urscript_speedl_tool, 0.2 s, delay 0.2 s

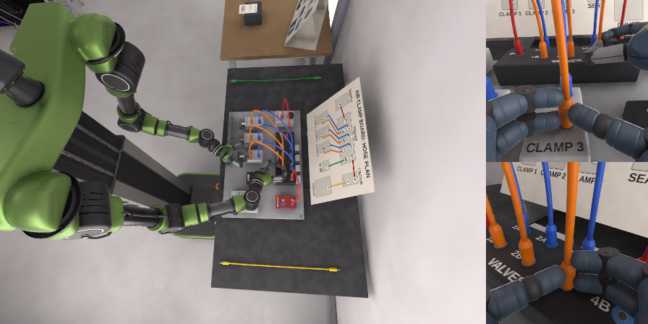R 67 1119 368, 83 25 49, 53 -13 -84, 4, tips 0 -10 127, 12 11 131, -12 12 132. L -89 1123 433, 98 20 -4, -7 13 -99, 4, tips 0 9 127, 12 -11 131, -12 -12 132. Base. Camera 2014, -11 94 33, 99 11 0

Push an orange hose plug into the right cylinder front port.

speedl(in_tool([0.022, 0.005, -0.009, 0.00, 0.00, 0.00]), a=5) # right
rq_move(255) # right
set_thumb([0.000, 0.000, 0.000]) # right
set_index([0.000, 0.000, 0.000]) # right
set_middle([0.000, 0.000, 0.000]) # right
speedl(in_tool([0.022, -0.004, -0.003, 0.00, 0.00, 0.00]), a=5) # left
rq_move(255) # left
set_thumb([0.000, 0.000, 0.000]) # left
set_index([0.000, 0.000, 0.000]) # left
set_middle([0.000, 0.000, 0.000]) # left
set_base([0.000, 0.000, 0.00])
